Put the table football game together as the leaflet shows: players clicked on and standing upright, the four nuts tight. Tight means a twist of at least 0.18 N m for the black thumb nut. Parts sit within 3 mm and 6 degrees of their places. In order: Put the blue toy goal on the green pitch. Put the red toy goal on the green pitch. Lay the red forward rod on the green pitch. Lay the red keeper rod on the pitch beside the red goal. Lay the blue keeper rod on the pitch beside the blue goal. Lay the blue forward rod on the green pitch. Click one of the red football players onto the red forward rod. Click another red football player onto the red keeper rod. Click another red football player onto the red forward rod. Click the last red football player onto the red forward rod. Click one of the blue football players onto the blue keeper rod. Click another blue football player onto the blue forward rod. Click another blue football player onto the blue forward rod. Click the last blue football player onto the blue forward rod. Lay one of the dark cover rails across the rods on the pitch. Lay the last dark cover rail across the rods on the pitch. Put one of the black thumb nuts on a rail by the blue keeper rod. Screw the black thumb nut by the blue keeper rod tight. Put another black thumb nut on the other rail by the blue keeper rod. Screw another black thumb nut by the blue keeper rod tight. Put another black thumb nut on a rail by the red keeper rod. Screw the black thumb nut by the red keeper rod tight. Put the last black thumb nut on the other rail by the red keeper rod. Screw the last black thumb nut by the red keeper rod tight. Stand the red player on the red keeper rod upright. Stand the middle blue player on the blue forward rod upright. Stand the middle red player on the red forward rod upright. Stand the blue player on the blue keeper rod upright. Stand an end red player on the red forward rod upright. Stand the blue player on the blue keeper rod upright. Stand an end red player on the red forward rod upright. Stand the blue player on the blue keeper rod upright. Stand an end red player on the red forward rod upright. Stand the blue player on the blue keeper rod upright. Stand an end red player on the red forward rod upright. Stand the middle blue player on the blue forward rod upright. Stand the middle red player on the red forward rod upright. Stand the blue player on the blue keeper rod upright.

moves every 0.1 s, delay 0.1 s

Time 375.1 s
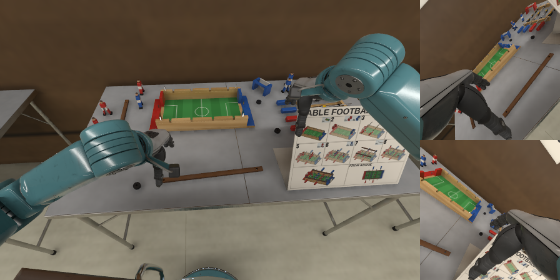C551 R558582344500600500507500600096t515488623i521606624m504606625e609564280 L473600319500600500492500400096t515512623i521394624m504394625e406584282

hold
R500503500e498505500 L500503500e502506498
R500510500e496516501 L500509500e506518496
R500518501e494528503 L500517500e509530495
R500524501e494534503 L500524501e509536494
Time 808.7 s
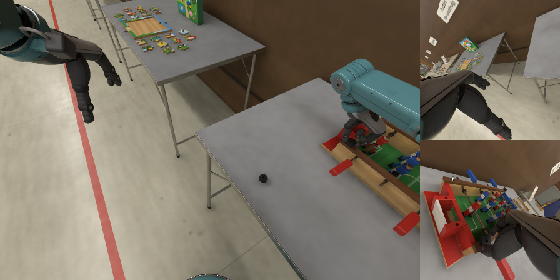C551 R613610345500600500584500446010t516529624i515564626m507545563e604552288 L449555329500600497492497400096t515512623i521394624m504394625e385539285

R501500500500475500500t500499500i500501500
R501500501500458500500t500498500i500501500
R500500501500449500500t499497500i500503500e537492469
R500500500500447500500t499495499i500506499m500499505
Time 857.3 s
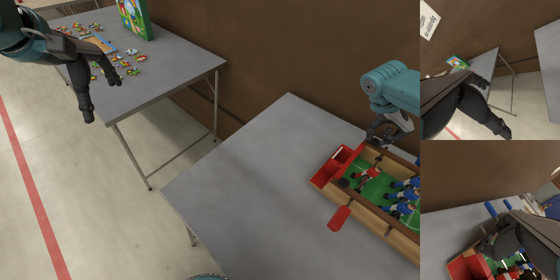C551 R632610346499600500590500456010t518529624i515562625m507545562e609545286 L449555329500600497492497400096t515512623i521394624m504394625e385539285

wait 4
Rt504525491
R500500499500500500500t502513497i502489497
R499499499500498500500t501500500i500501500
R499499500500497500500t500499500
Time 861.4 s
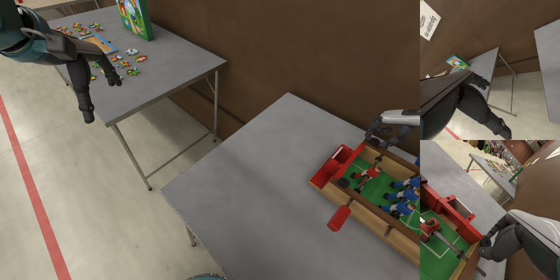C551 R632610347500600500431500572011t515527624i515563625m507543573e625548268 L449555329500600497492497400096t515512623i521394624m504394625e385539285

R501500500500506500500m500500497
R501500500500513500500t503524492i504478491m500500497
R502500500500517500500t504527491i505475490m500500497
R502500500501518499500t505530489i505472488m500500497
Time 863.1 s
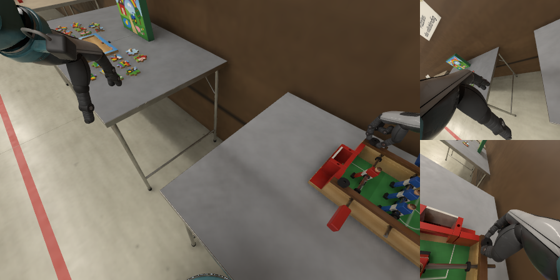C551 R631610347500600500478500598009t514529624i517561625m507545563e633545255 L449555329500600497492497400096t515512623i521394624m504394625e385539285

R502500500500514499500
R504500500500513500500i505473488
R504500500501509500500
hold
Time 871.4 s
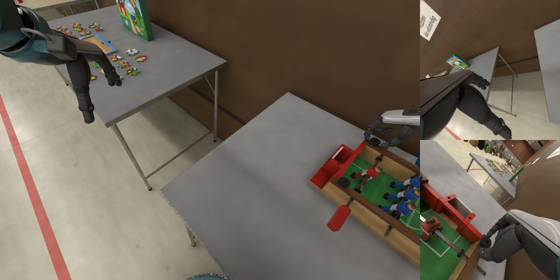C551 R632610347500600499430501572016t515524624i515566625m506543574e625549268 L449555329500600497492497400096t515512623i521394624m504394625e385539285

Rt500504500
Rt500504500i500501500
Rt500504500
Rt500505499i501492498
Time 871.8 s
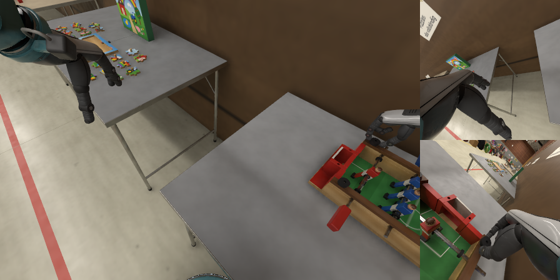C551 R632610347500600499430501572012t515528625i515566626m506543574e625549268 L449555329500600497492497400096t515512623i521394624m504394625e385539285

Rt501515495i503479494m500500497
Rt502526490i505470488
Rt503529488i506469486m500500497
R500501500500504500500m500500497
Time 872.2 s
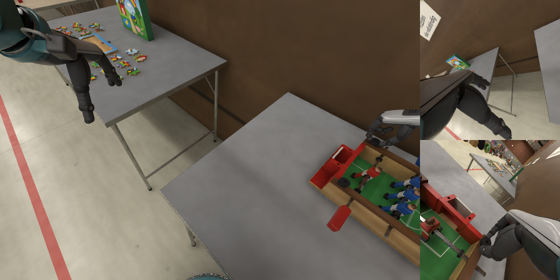C551 R632610347500600499430501572009t515529624i515563625m506544571e625549268 L449555329500600497492497400096t515512623i521394624m504394625e385539285

R500501501501511500500m500500497e509496487
R500502501501516500500m500500497
R500502501500518500500t505530488i506471487m500500497
R501501501500518500500
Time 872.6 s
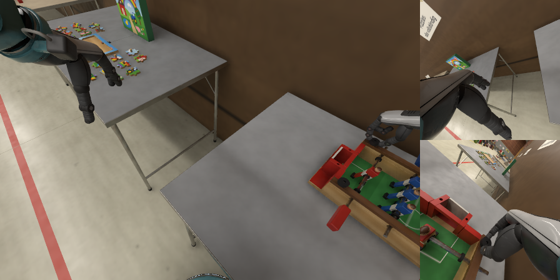C551 R632610347500600500449500586010t511528624i515561625m506544567e629548262 L449555329500600497492497400096t515512623i521394624m504394625e385539285

R502501501500519500500m500500497
R502502501500519500500
R503502501500519500500t511531489m500501497
R503501501501515500500t514531488i505473488
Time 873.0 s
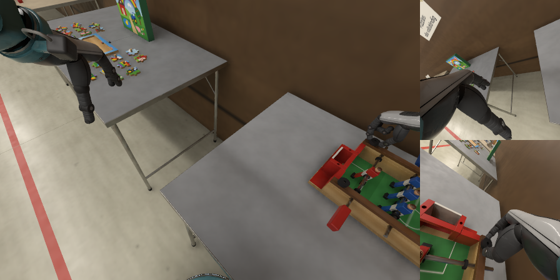C551 R632610347500600499469501595009t506528623i516560625m507544564e632546257 L449555329500600497492497400096t515512623i521394624m504394625e385539285

hold
Rt517532488
hold
hold
R503501500500510500500t518533487i504473487
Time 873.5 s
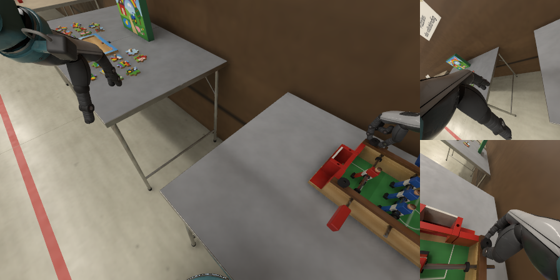C551 R632610347500600500475500597010t507528623i518560625m507545563e632546255 L449555329500600497492497400096t515512623i521394624m504394625e385539285

R503501500500518500500t519534486i504472487
R503501500500515500500
hold
Rt520535485i505473487
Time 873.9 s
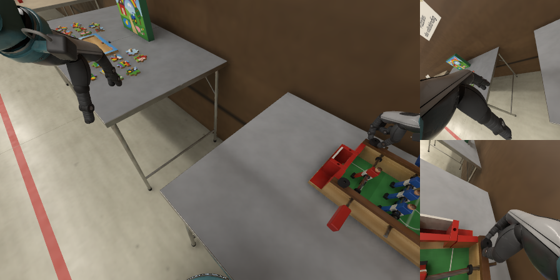C551 R632610347500600500491500600010t507528623i516560625m507545563e633544254 L449555329500600497492497400096t515512623i521394624m504394625e385539285

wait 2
Rt511518495i501485495
Rt499500500i499500500
Rt499499500i499501500
Rt500499500i499501500
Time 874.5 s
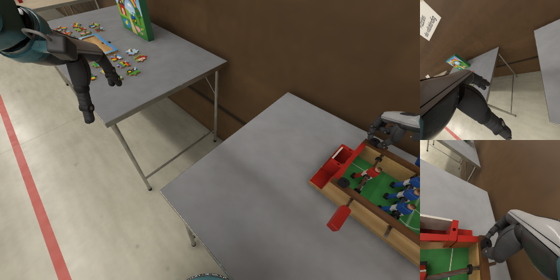C551 R632610347500600500491500600012t506527624i517562625m507545563e633544254 L449555329500600497492497400096t515512623i521394624m504394625e385539285

Rt501498500i499501500
Rt501497500i500502500
Rt504495500i500507499m500499504
Rt506497500i500508499m500499506
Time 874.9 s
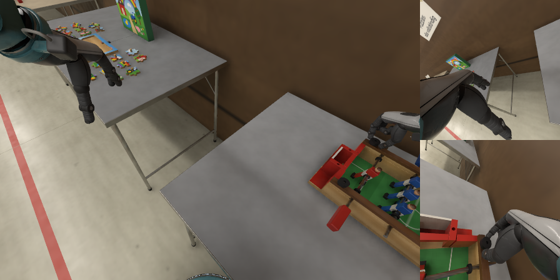C551 R632610347500600500492500600016t507524623i516565626m507545563e633544254 L449555329500600497492497400096t515512623i521394624m504394625e385539285

Rt506499501i499505500m500500506
Rm500500506
Rt502501501m500500505
Rt502501500m500500504
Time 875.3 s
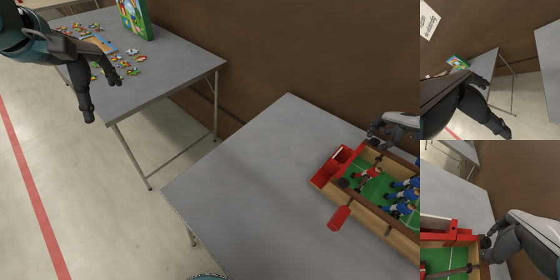C551 R632610347500600500492500600021t514522624i515571625m507544571e633544254 L449555329500600497492497400096t515512623i521394624m504394625e385539285

hold
hold
R500493500
R500486500
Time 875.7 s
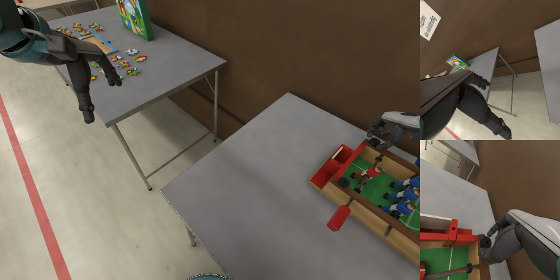C551 R632609347500600500492500600020t515523624i515571625m507544574e633544254 L449555329500600497492497400096t515512623i521394624m504394625e385539285

R500488500
hold
hold
hold
Rt500499500i500501500m500500501
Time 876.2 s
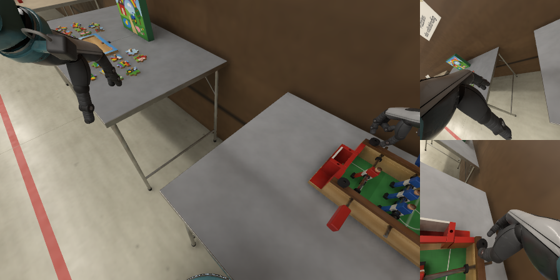C551 R632606347500600500492500600020t515523624i515571625m507544574e633543253 L449555329500600497492497400096t515512623i521394624m504394625e385539285

Rt500492502i501510502m499501512
Rt500479502i500522502m498509532
Rt500471499i503525499m497538546
Rt500475497i504520497m497559536
Ri505512497m500551516
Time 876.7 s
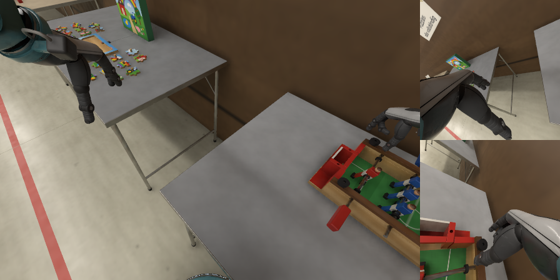C551 R632606347500600500492500600068t515498626i517596627m504566618e633543253 L449555329500600497492497400096t515512623i521394624m504394625e385539285

Rt500493498m501524501
Rm501509499
hold
hold
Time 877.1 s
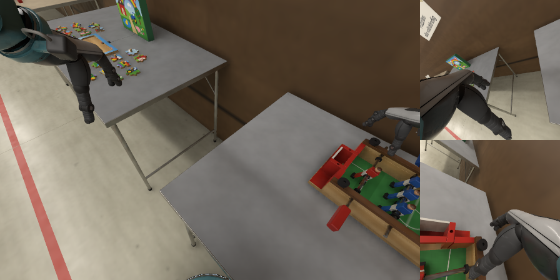C551 R632607347500600500492500600096t515488623i521605624m504605625e633543253 L449555329500600497492497400096t515512623i521394624m504394625e385539285

hold
hold
R498500497500493500500t500511501i500495501m500494500
R497500493500484500500t500516501i500489501m500488500
R496501490500476500500t500515501i500488501m500488500
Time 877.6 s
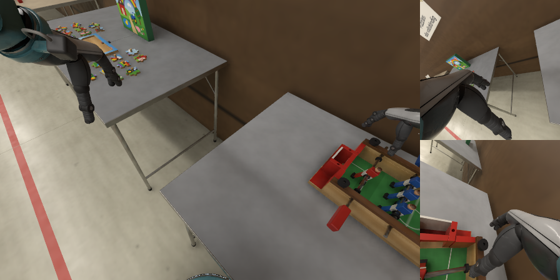C551 R631607345500600500477500597082t515500624i521597626m504597625e633543253 L449555329500600497492497400096t515512623i521394624m504394625e385539285

R494502487500470500500t500513500i500489500m500488500
R493501486500466500500t500513500i500489500m500488500e498502508
R493501486500464500500t500513500i500489500m500488500
R493501486500463499500t500512500i500489500m500488500
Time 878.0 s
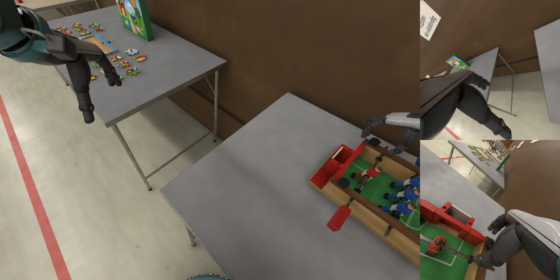C551 R629607340500600500439500579055t515514624i521584626m504584625e632545255 L449555329500600497492497400096t515512623i521394624m504394625e385539285

R493501485500463500500t500509500i500489500m500488500
R493501484500464500500t500497500i500496500m500496500
R493502485499464500500t501506499i500494499m500498499
R493502485499464499500t501500500i500497500m500498500
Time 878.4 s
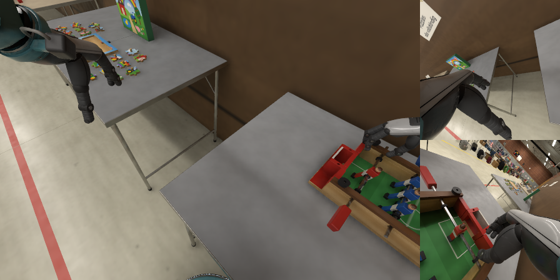C551 R626607334500600501407499537041t515520624i521575625m504575625e629547262 L449555329500600497492497400096t515512623i521394624m504394625e385539285

R493501485499464499500t500503500i500496500m500496500
R493501485500463499500t500501500m500496500
R493501485500463499500t500511498i500493498e488497519
R493502485499464499500t500501500i500499500m500499500e490496516
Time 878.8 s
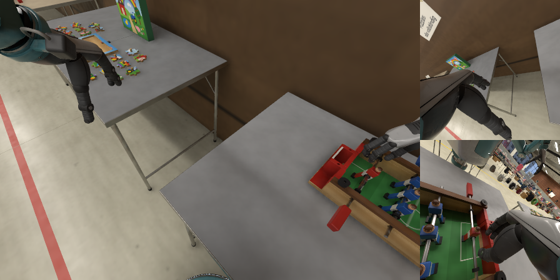C551 R623608327500600501401500484030t515525624i521569625m504571625e624548270 L449555329500600497492497400096t515512623i521394624m504394625e385539285

R494503485499465499500t500504500i500496500m500498500
R494506487499469499500t500496501i500502501m500500501
R495507489500474499500i500502500
R497511492500482500500
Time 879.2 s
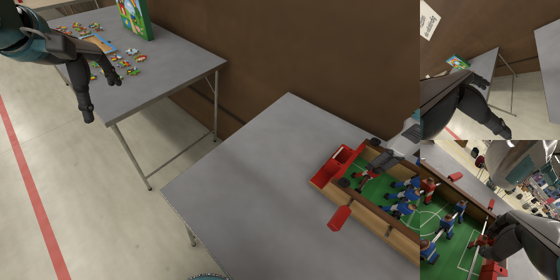C551 R620610322500600501419501442030t515525624i521569625m504570626e622548273 L449555329500600497492497400096t515512623i521394624m504394625e385539285

R498512495499489500500
R499509498499495500500
hold
hold
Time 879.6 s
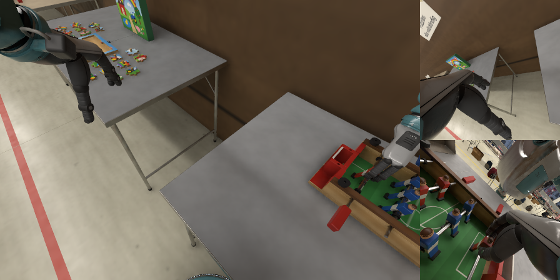C551 R620613320500600500425500434032t515524624i521570625m504571626e620549274 L449555329500600497492497400096t515512623i521394624m504394625e385539285

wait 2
Rt500505500i500496500m500494499
hold
Ri500496500m500494500
Rt500504500i500496500m500495500
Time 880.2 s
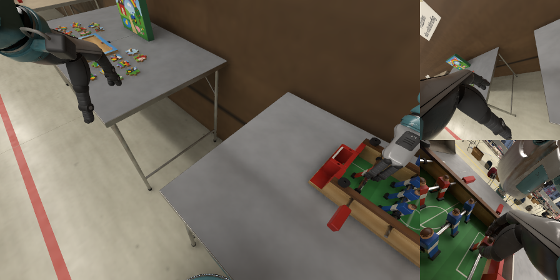C551 R620613320500600500425500434022t516529624i521566625m504564625e620549274 L449555329500600497492497400096t515512623i521394624m504394625e385539285

Ri500496500m500495500
Rt500503500i500496500m500495500
Rt500499500i500496500m500495500
Ri500496500m500500499
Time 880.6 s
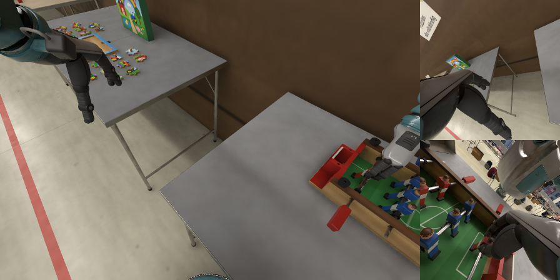C551 R620613320500600500425500434016t516530625i521562625m504560626e620549274 L449555329500600497492497400096t515512623i521394624m504394625e385539285

Ri500495500m500501499
Ri500497500
Rt500506499i500498499m500497500
Rt500510498i500496498m500495499
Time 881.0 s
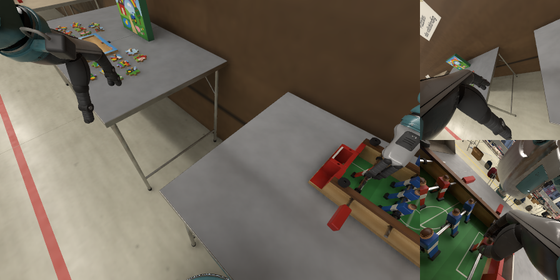C551 R620613320500600500425500434015t515529624i521559625m504560625e620549274 L449555329500600497492497400096t515512623i521394624m504394625e385539285

Rt501513496i500494497m500495498
hold
R499500500499501499500t501512497i500493498m500495499
R499500501497503497500
